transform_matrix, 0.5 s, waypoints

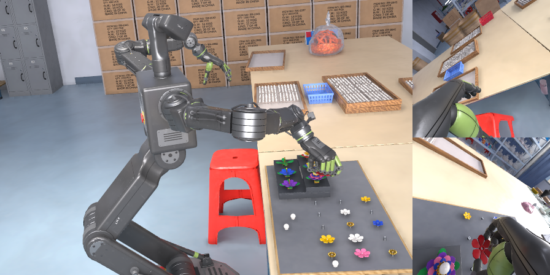R 466 -368 99, 0 0 -100, 64 -77 0, 24, tips 17 19 106, 16 73 108, 6 43 69, -10 41 61, -22 40 56. L 314 456 253, 0 0 -100, -100 0 0, 96, tips 15 12 123, 21 -106 124, 4 -106 125, -13 -107 122, -28 -104 102. Base. Camera -153 -1725 815, 17 92 -35, 97 -21 -9
right matrix: 0.767 0.642 0.003 0.466 0.642 -0.767 -0.003 -0.368 0.001 0.004 -1.000 0.099; gripper: 0.024; thumb: 0.017 0.019 0.106; index: 0.016 0.073 0.108; middle: 0.006 0.043 0.069; ring: -0.010 0.041 0.061; little: -0.022 0.040 0.056
left matrix: 0.000 -1.000 -0.001 0.314 -1.000 0.000 -0.001 0.456 0.001 0.001 -1.000 0.253; gripper: 0.096; thumb: 0.015 0.012 0.123; index: 0.021 -0.106 0.124; middle: 0.004 -0.106 0.125; ring: -0.013 -0.107 0.122; little: -0.028 -0.104 0.102
base: 0.000 0.000 0.000

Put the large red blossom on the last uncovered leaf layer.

right matrix: 0.699 0.716 0.002 0.430 0.716 -0.699 -0.002 -0.181 0.000 0.003 -1.000 0.098; gripper: 0.021; thumb: 0.016 0.021 0.106; index: 0.016 0.070 0.107; little: -0.021 0.040 0.056
